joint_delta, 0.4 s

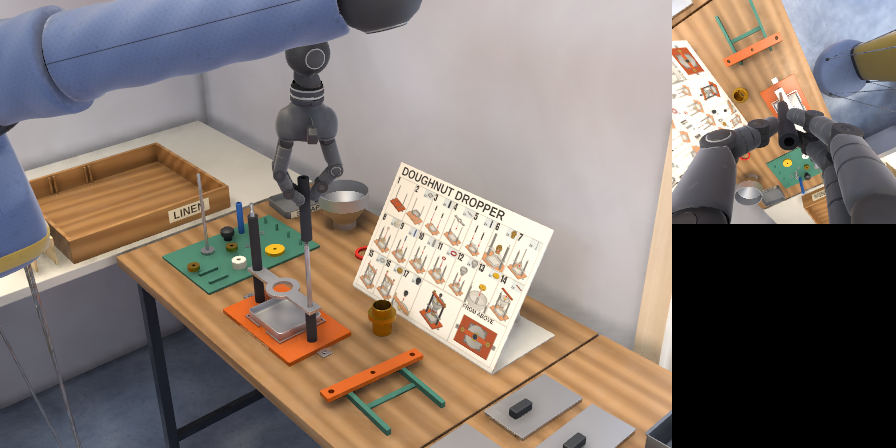R joints 115 52 -119 125 -73 10 17, 603 -287 352, -5 4 -100, -81 59 6, 7, tips 0 -16 176, 15 13 177, -15 13 177. Torso joints 883. Base. Camera -269 -1366 1036, 58 66 -48, 74 -67 -3

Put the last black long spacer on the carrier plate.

R457491471488540448491493t500518492i500485493m500484493 B500500500
